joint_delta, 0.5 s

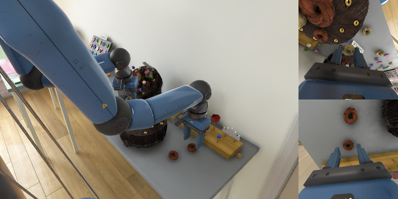R joints 1 16 73 0 -89 -4, 531 -224 52, 0 0 -100, -6 100 0, 51. L joints -31 0 106 -16 -101 68, 430 74 135, 21 19 -96, -65 76 0, 37. Torso joints 845. Camera 59 -595 620, 49 68 -54, 80 -59 -2

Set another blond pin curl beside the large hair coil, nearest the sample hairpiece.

L440557415499456758495
